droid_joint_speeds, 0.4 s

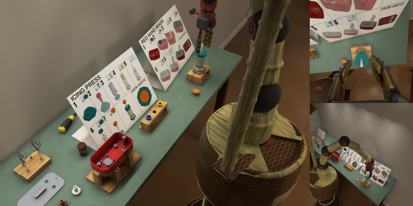R joints 28 16 26 93 0 44 139, 536 -267 1064, 1 0 -100, 22 -98 1, 67. Torso joints 329. Base. Camera -315 750 1960, 54 -45 -71, -63 -77 1

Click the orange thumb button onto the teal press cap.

[-0.06, -0.31, -0.06, 0.18, 0.00, 0.20, -0.49, 0.59, 0.000, 0.000, 0.000, 0.000]
